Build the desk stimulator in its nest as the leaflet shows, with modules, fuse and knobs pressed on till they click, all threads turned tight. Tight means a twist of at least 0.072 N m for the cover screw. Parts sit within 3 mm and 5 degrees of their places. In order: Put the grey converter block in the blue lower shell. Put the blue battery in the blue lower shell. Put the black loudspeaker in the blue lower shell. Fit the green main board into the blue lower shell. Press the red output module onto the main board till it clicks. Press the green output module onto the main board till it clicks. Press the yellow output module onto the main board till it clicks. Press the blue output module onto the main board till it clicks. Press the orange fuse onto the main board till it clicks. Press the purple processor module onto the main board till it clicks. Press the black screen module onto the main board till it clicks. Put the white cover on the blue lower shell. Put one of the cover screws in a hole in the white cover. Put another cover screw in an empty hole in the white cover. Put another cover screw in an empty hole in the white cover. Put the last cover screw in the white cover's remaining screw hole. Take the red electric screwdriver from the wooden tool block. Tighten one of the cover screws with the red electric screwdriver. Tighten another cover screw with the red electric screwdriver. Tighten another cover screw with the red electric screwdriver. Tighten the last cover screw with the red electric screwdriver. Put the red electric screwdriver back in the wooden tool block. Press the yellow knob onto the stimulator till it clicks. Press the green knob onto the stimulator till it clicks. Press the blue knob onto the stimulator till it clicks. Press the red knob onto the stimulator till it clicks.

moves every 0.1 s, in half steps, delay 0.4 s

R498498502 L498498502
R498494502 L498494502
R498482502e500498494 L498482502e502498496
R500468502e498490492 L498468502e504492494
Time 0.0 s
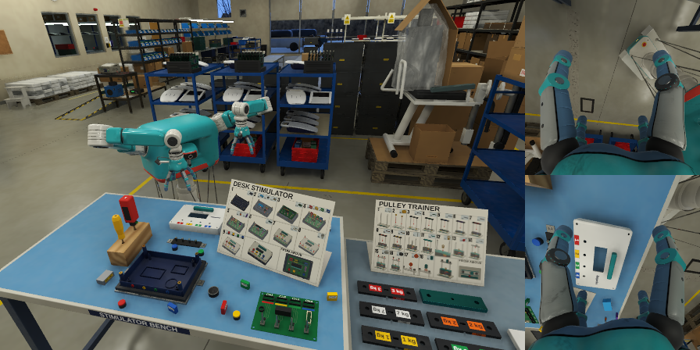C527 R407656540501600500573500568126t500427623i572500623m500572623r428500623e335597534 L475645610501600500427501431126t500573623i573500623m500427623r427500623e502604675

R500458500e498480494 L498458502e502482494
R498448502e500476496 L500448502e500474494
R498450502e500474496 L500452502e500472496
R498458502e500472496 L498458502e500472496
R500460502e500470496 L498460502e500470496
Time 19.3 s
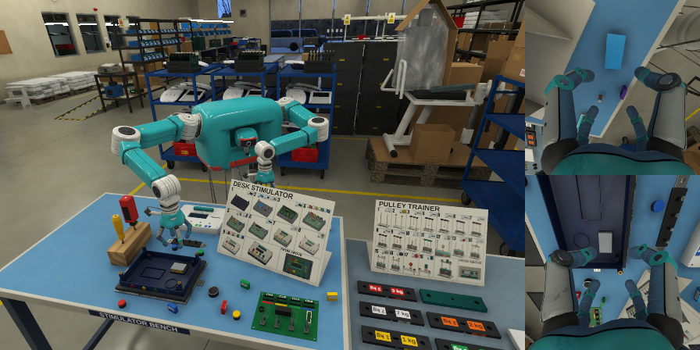C527 R424662452499600501583501556061t500463623i537500623m500537623r463500623e376591501 L502671531500600501421500561076t500547623i542500623m500458623r458500623e564606568

R522394565500496500500e489458521
R530420592500496500500 L498498502
R533454606500496500500
R534480604
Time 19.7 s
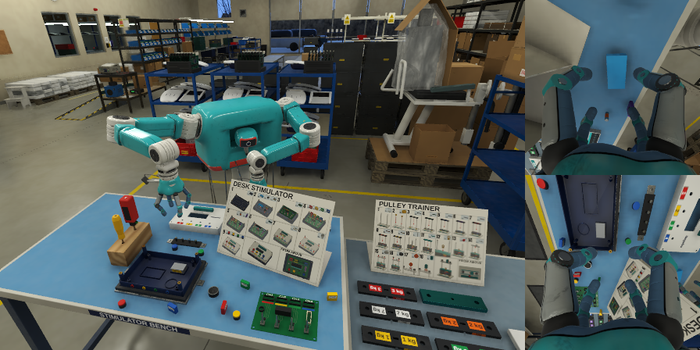C527 R426634458500600501581500558061t500463623i537500623m500537623r463500623e372581505 L495679529501600500426500568077t500545623i545500623m500455623r456500623e555611566

R529494586
R522498565
R512498537
R503498512
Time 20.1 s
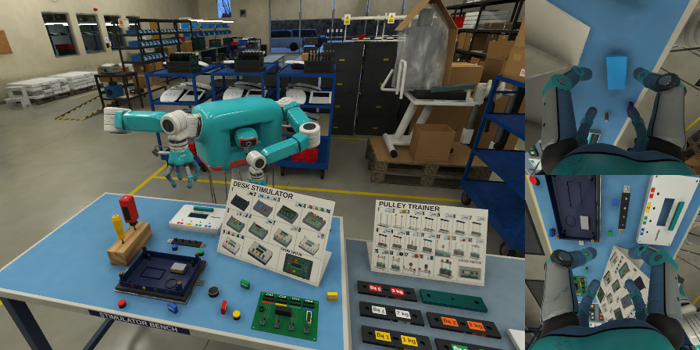C527 R433619478500600500580500561061t500463623i537500623m500537623r463500623e369574510 L495679529500600500426500567077t500545623i545500623m500455623r455500623e555612566

hold
hold
R500498502500498500500
hold
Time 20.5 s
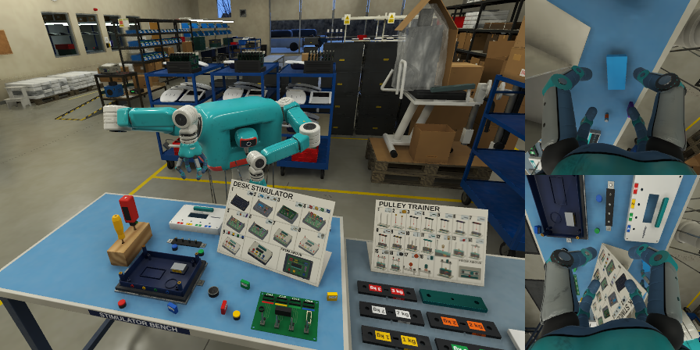C527 R437619490500600500580500561061t500463623i537500623m500537623r463500623e368573511 L495679529500600500426500567077t500545623i545500623m500455623r455500623e555612566

L500496502
L500494502
hold
hold
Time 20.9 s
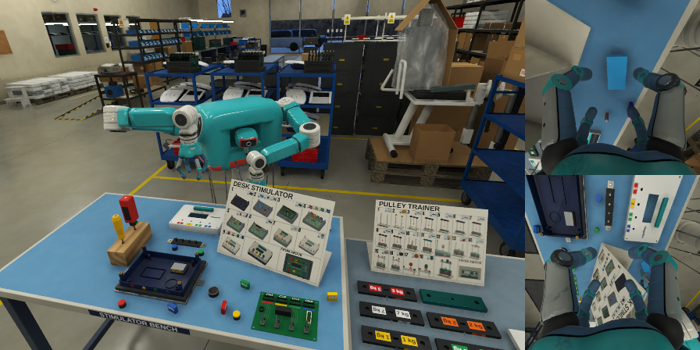C527 R437619490500600500579500561061t500463623i537500623m500537623r463500623e368573511 L495679529500600500426500567077t500545623i545500623m500455623r455500623e555612566

hold
L500524508
L499550512
L499562512500498502500
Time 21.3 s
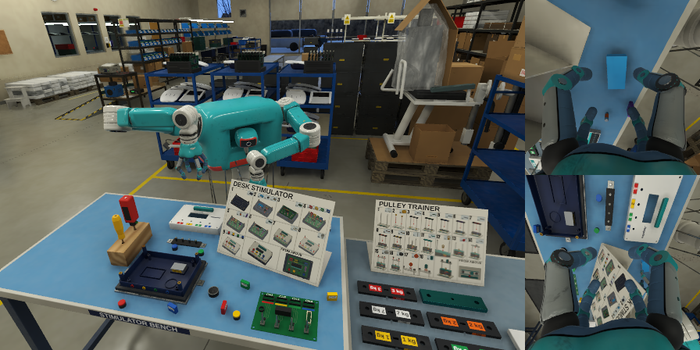C527 R437619490500600500579500561061t500463623i537500623m500537623r463500623e368573511 L495678529500600500426500567077t500545623i545500623m500455623r455500623e555611566

L500564508
L500554506
L498536502
L500518502
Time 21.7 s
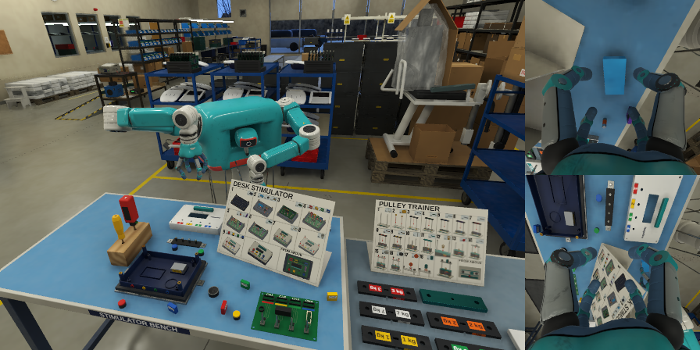C527 R437619490500600500579500561061t500463623i537500623m500537623r463500623e368573511 L495686530500600500426500567077t500545623i545500623m500455623r455500623e555614566

L500506502
hold
hold
hold
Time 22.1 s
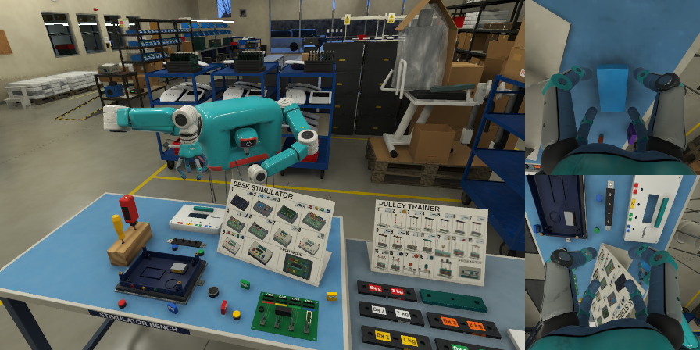C527 R437619490500600500579500561061t500463623i537500623m500537623r463500623e369573511 L495696531499600500425499567077t500545623i545500623m500455623r455500623e553621567

L500500500t500491500i492500500m500508500r508500500
L500504500t500488500i488500500m500512500r512500500
Lt500488500i488500500m500512500r512500500
Lt500491498i486500497m500514497r514500497
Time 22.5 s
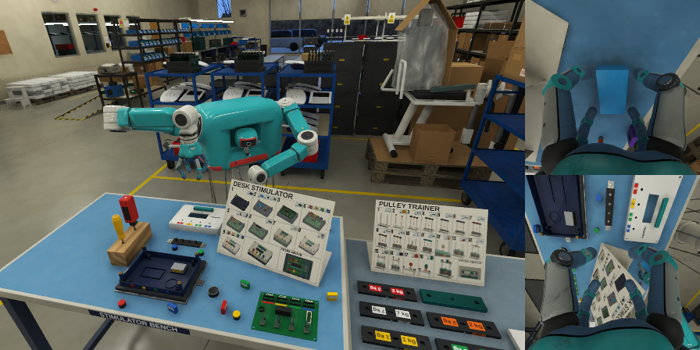C527 R437619490500600500579500561061t500463623i537500623m500537623r463500623e369573511 L495697531499600500426500567077t500545623i545500623m500455623r455500623e553622568

Lt500478492i469500487m500531487r532500487
Lt500467483i455500472m500545472r545500472
Li456500473m500543473r544500473
Lt500470485i459500476m500541476r541500476
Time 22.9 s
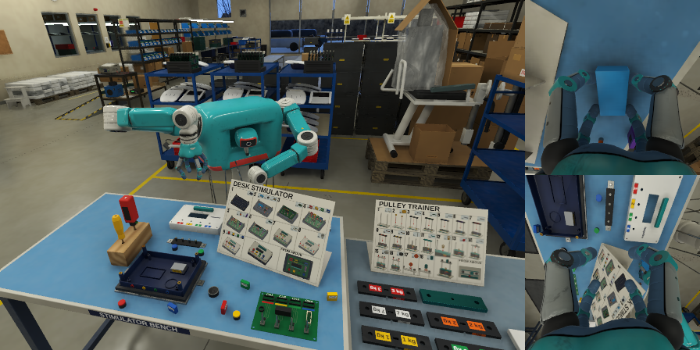C527 R437619490500600500579500561061t500463623i537500623m500537623r463500623e369573511 L495698531499600500426500567058t500535623i536500624m500464624r464500624e553622568

Lt500472487i460500478m500539478r539500478
L502492502t500473488i461500479m500538479r538500479
L516468507t500474488i462500480m500538480r538500480
L533442512500498500500m500537480r537500480
